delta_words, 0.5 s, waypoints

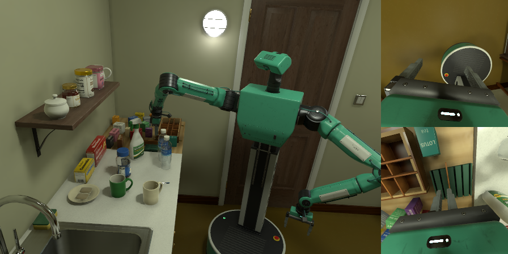R -191 803 1678, 0 100 0, -2 0 -100, 14. L 647 1065 1102, 0 100 0, -89 0 45, 110. Base. Camera 1804, 2 41 91, 100 -6 0

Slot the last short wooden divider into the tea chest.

R left 7 down 24 near 14 tipaway 0 L away 1 B500500500
